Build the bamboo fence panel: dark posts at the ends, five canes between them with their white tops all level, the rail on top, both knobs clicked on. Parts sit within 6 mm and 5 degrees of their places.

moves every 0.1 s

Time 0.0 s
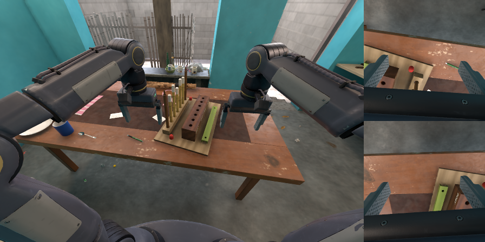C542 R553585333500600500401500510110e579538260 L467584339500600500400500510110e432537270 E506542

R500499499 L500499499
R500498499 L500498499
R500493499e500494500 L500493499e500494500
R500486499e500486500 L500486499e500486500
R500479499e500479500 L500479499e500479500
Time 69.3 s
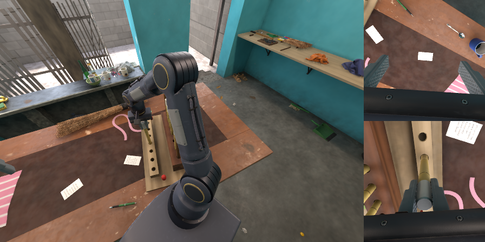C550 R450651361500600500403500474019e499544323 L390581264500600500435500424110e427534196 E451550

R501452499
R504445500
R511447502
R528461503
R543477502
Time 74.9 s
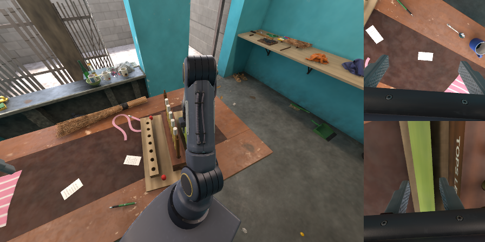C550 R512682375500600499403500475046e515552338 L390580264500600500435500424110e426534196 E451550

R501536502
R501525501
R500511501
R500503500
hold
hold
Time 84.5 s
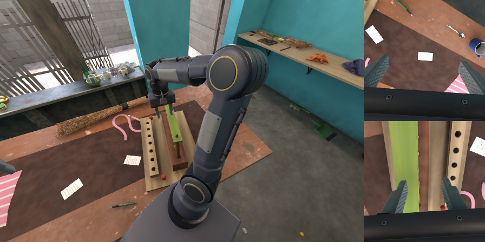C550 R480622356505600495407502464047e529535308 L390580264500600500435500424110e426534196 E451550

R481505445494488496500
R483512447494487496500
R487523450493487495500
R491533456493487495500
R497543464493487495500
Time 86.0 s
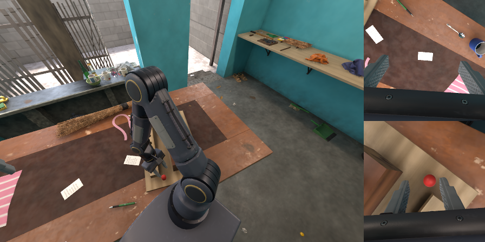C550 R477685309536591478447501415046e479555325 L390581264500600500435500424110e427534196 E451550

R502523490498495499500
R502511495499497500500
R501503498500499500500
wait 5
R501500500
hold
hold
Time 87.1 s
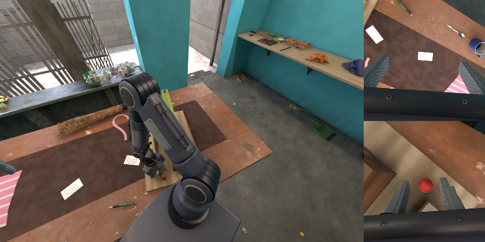C550 R477689308538590478450500414046e472560326 L390581264500600500435500424110e427534196 E451550

hold
R500507500
R499514500
R500519500499500500500
R500520499
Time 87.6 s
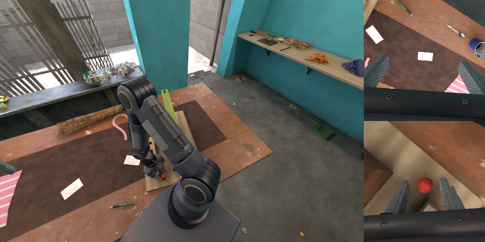C550 R477695308538590478450500414046e469565328 L390581264500600500435500424110e427534196 E451550

R501519499500500500500
R501515499
R500508500
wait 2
R501499499500500500460
R501499499500500500460
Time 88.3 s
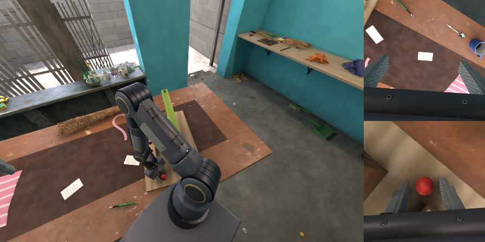C550 R477701308538590478450500414046e465571329 L390581264500600500435500424110e427534196 E451550

R501499499500500500460
hold
R501499500500500500460
hold
R501498500
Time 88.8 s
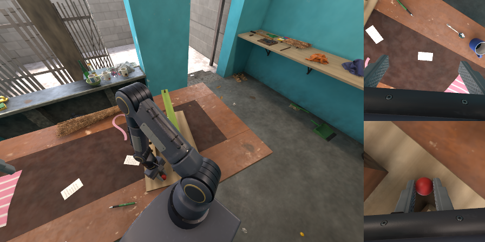C550 R477700308538590478450500414027e465571329 L390581264500600500435500424110e427534196 E451550

R500490500
R501478500
R501464502
R502455504
R503449508
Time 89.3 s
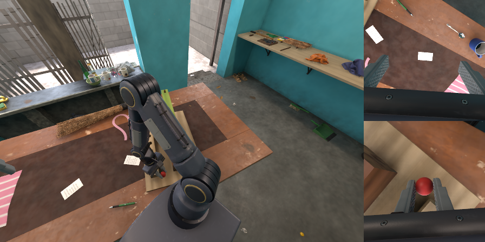C550 R477687309538590478450500414026e474559326 L390581264500600500435500424110e427534196 E451550

R505448511
R505447514
R506448514
R505447515
R505448515
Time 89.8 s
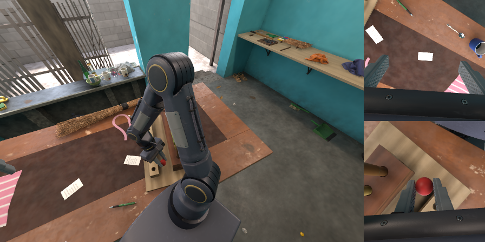C550 R479661316538590478450500414026e498542320 L390581264500600500435500424110e426534196 E451550

R505447515
R506448514
R506447515
R508448515
R512450516
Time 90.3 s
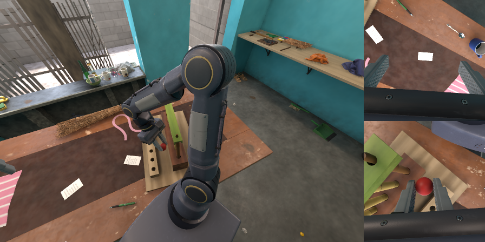C550 R482634323538590478450500414026e518535312 L390581264500600500435500424110e426534196 E451550

R516451518
R520457518
R522463517
R520472514
R515481509
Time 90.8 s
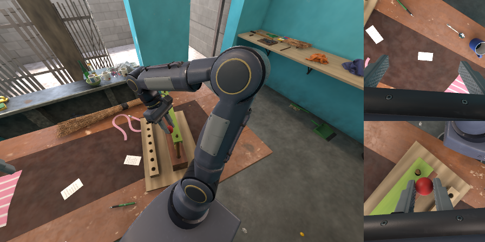C550 R491614332538590478450500414026e531534306 L390581264500600500435500424110e426534196 E451550

R509491505
hold
hold
hold
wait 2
R500499498
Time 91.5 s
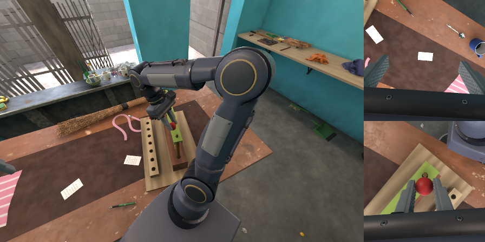C550 R493611333538590478450500414026e533534305 L390581264500600500435500424110e426534196 E451550

hold
hold
hold
R506506496
R511511493
R513514492
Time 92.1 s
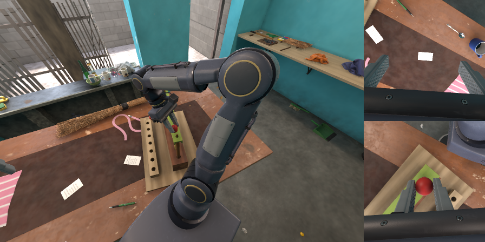C550 R495614331538590478450500414026e534534304 L390581264500600500435500424110e426534196 E451550

R510513494
R506513496
R502512498
R501512499
R501512499
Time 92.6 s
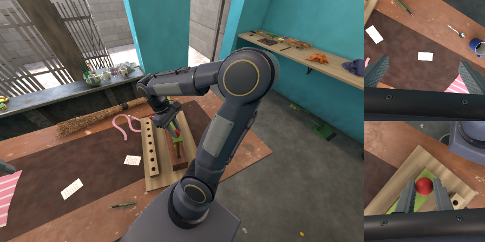C550 R497621330538590478450500414026e534534305 L390581264500600500435500424110e426534196 E451550

R501512499
R500510499
R500506499
hold
hold
R501501499500500501513
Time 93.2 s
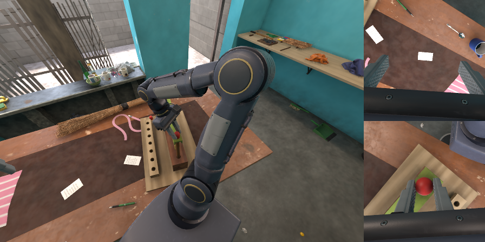C550 R497624331539590478450500414026e532534306 L390581264500600500435500424110e426534196 E451550

hold
hold
hold
hold
hold
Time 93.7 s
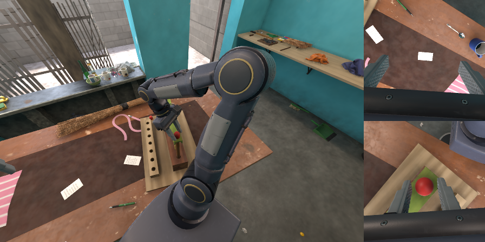C550 R497625330538590478450500414039e533534306 L390581264500600500435500424110e426534196 E451550

R500499499501500502500
R500497499503500504500
R500495499505500508500
R500493499507500512497
R500491499508500514496
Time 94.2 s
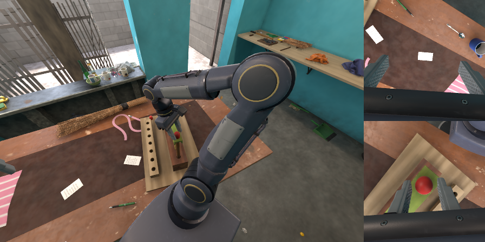C550 R497623330528595484450500414039e540535301 L390581264500600500435500424110e426534196 E451550

R500490500509500515500
R500490500508500514496
R500491500508500514500
R500493500507500511500
R500494500505500508500
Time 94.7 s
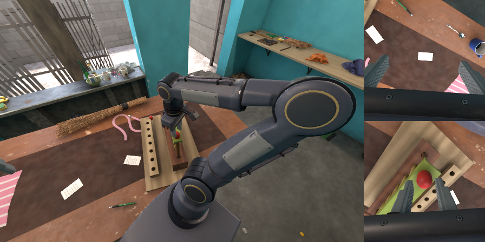C550 R497618331503600499450500414033e557539290 L390581264500600500435500424110e426534196 E451550

R500496499503500505500
hold
hold
hold
R500499500500500500466
hold
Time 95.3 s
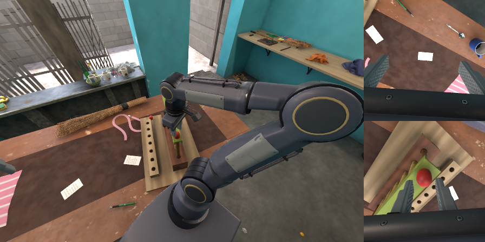C550 R496618331500600500450500414033e560541288 L390581264500600500435500424110e426534196 E451550

hold
R501500499
hold
hold
hold
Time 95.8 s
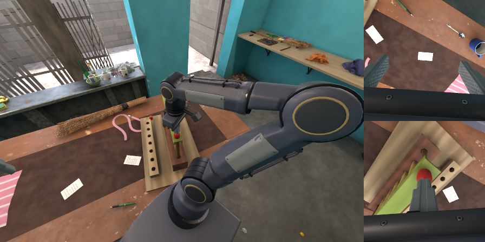C550 R497618331500600500450500414000e560541288 L390581264500600500435500424110e426534196 E451550

hold
R500501499
R500504499
R501505499
R501503499
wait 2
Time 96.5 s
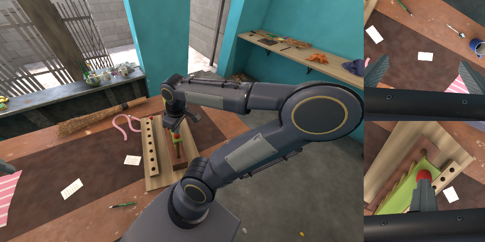C550 R497619331500600500450500414000e560541289 L390581264500600500435500424110e426534196 E451550

R501504499
R501508499
R501511499
R501513499
hold
hold
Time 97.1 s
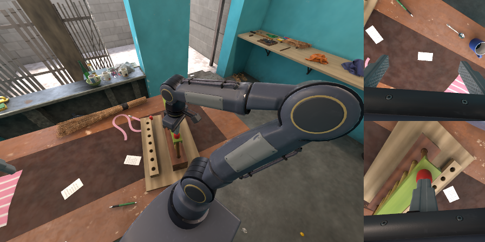C550 R496620332499600501450501414000e559541289 L390581265500600500435500424110e426534197 E451550

R501502499499500500534
R501493499499500500540
R501485499500500500540
R501481499501500501540
R500487499501500501529
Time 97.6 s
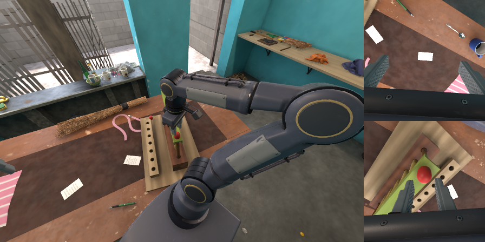C550 R497614331499600501450500414039e561541288 L390580264500600500435500424110e426534196 E451550

hold
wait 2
R501500499
hold
hold
B501501500
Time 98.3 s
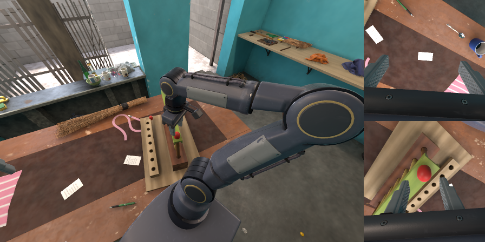C550 R497614331499600501450500414046e561542287 L390581264500600500435500424110e426534196 E451550

B505507500
B513519500
B522533500
B529542500
B532547500
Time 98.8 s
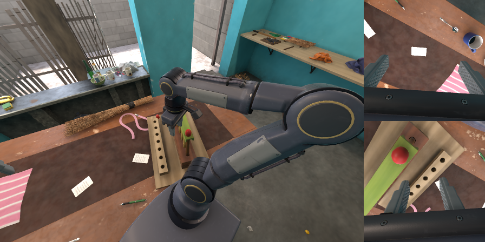C550 R496614331499600501450500414046e564542288 L390581264500600500435500424110e429534197 E451550

B531544500
B526538500
B519526500
B509513500
B508509500
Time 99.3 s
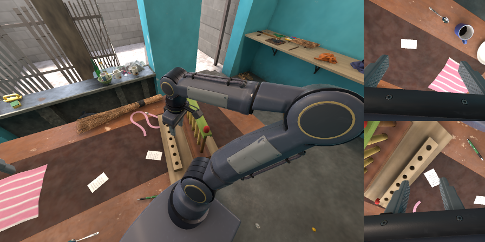C550 R497614331499600501450501414046e563542288 L391581264500600500435500424110e428534196 E451550

B516516500
B527527500
B534534501
B533533501
B526526500
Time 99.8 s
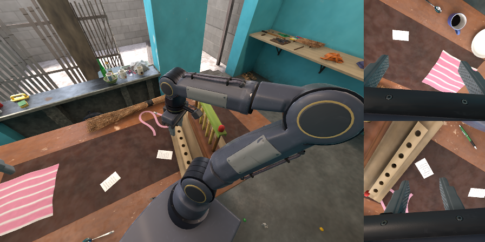C550 R497614331499600501450501414046e565542288 L390581264500600500435500424110e430534197 E451550

B514513499
hold
hold
hold
hold
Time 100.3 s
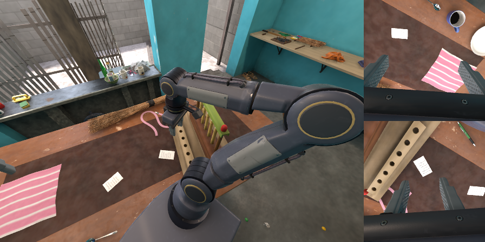C550 R496614331499600501450500414046e561542287 L390580264500600500435500424110e426534196 E451550

hold
hold
hold
R501506508500502500500
R500514519500504500500
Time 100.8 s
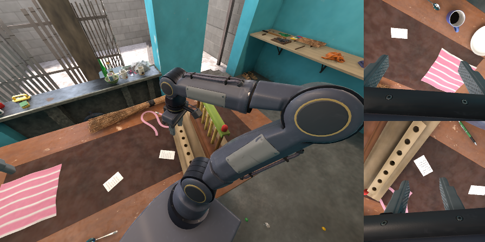C550 R496615332499600501449500414046e560541288 L390581264500600500435500424110e426534196 E451550

R500524531500507500500
R500530540500509500500
R500533545500510500500
R500534546500510500500
R500535546501511500500
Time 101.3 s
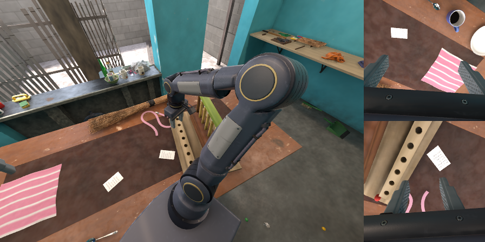C550 R496630352499600500437500423046e542535299 L390581264500600500435500424110e426534196 E451550

R500534546501511500500
R500534546501510500500
R501535547501510500500
R500534546501510501500
R500534546500511501500
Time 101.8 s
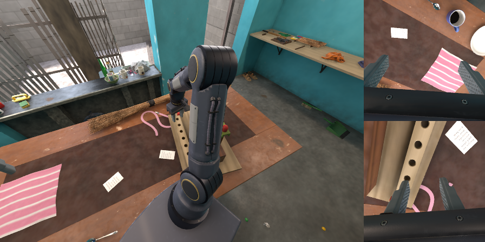C550 R496649378499600500422500437046e519539319 L390581264500600500435500424110e426534196 E451550

R500534545500510500500
R500534545501510500500
R499534546501510500500
R499533546501511500500
R499534546500511501500
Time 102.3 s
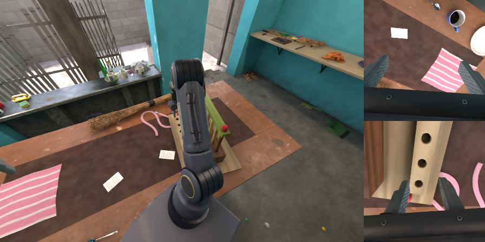C550 R496667402500600500412500452046e507556341 L390581264500600500435500424110e427534196 E451550

R499534545500510501500
R500533545501510500500
R499533544501510500500
R499532543501510500500
R499531541500509501500
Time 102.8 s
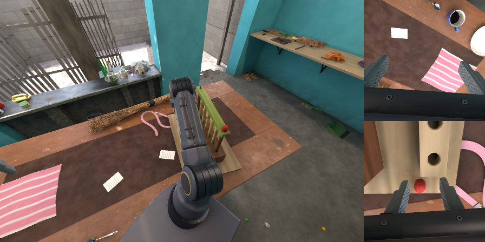C550 R496685425500600500405500468046e502582357 L390581264500600500435500424110e427534195 E451550

R499523533501507501500
R500515522501505500500
R499506510501503500500
R499501503
hold
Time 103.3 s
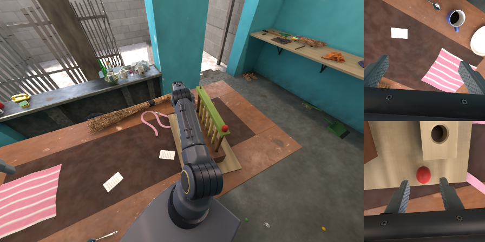C550 R496691433500600500403500474046e503599362 L390581264500600500435500424110e427534195 E451550

hold
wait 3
R500498498
hold
R500498499
hold
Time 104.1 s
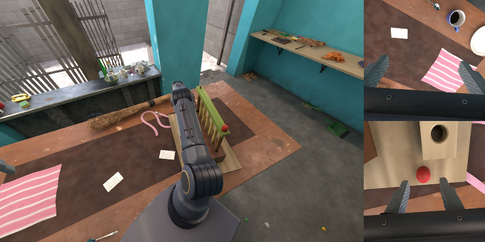C550 R496691433500600500403500474046e503599362 L390581264500600500435500424110e427534195 E451550

hold
R501506499
R501514499
R501520499
R501520499
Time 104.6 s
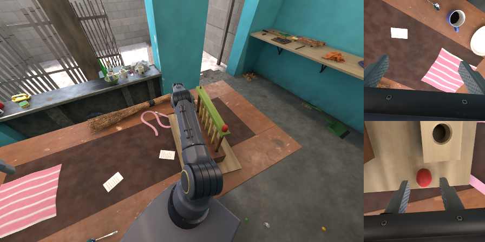C550 R496696433500600500403500474046e503603363 L390581264500600500435500424110e427534195 E451550

R500518499
R500514499
R500507499
hold
hold
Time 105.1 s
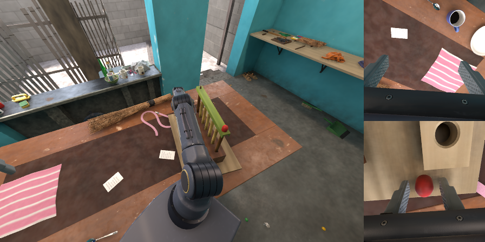C550 R496702433500600500403500474046e503608363 L390581264500600500435500424110e427534195 E451550

R500498499500500500460
R500499499500500500460
R501499498500500500460
hold
R500498499500500500469
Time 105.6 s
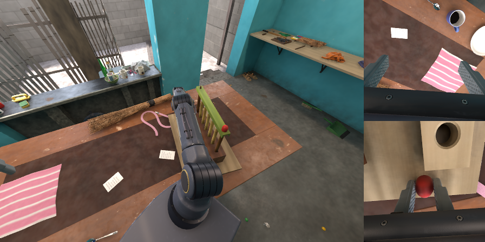C550 R496702433500600500403500474027e503608363 L390581264500600500435500424110e427534195 E451550

hold
R500497499
R500487499
R500475499
R500460499
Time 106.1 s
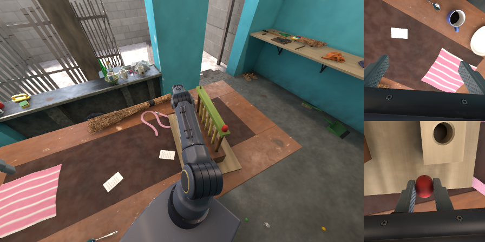C550 R496696433500600500403500474027e503604363 L390581264500600500435500424110e427534195 E451550

R501449498
R501443498
R502441498
R505442497
R509442496
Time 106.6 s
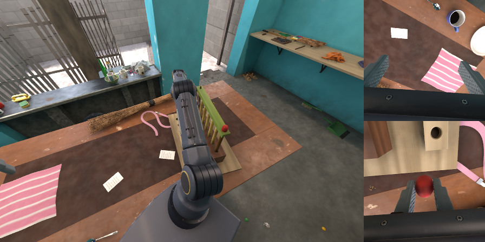C550 R497670433500600500403500474027e504586359 L390581264500600500435500424110e427534195 E451550

R512442495
R513444495
R514444495
R516445494
R521447492
